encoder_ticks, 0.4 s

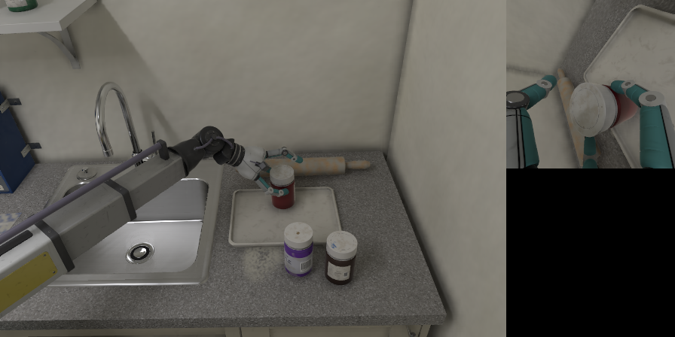R joints 39 136 136 -42 -53 -124, 642 -642 1011, 14 -80 -59, -10 58 -81, 85, tips 0 -64 146, 39 20 147, -38 20 147. Torso joints 676. Camera -250 -620 1717, 80 6 -60, 2 -100 -6
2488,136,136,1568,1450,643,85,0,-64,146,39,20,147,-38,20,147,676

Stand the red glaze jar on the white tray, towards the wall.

2488,136,136,1568,1450,643,104,0,-63,147,54,28,147,-53,28,147,676
